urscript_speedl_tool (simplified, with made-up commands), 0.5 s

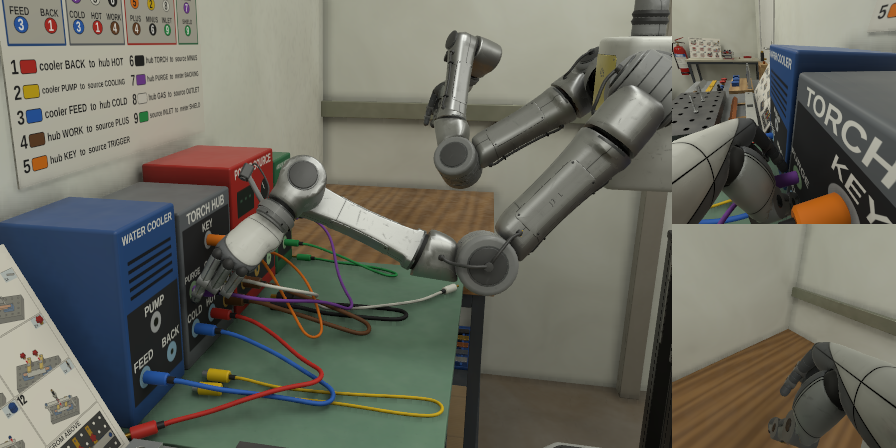R 264 214 1841, -41 91 -12, -21 3 98, 18, tips 15 27 134, 16 75 136, 7 47 80, -11 43 71. L -208 380 977, -57 81 15, 22 -2 98, 16, tips 15 -29 133, 17 -75 135, 7 -47 71, -11 -45 65. Base. Camera 507, 0 27 96, 100 0 0

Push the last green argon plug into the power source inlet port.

right: speedl(in_tool([0.000, 0.000, 0.000, 0.00, 0.00, 0.00]), a=5)
right: rq_move(212)
right: set_thumb([0.000, 0.000, 0.000])
right: set_index([0.000, 0.000, 0.000])
right: set_middle([0.000, 0.000, 0.000])
right: set_ring([0.000, 0.000, 0.000])
left: speedl(in_tool([0.003, 0.001, -0.054, 0.00, 0.00, 0.00]), a=5)
left: rq_move(219)
left: set_thumb([0.002, -0.010, 0.002])
left: set_index([0.000, 0.011, 0.001])
left: set_middle([-0.001, -0.001, 0.012])
left: set_ring([0.000, 0.001, 0.006])
set_base([0.000, 0.000, 0.000])
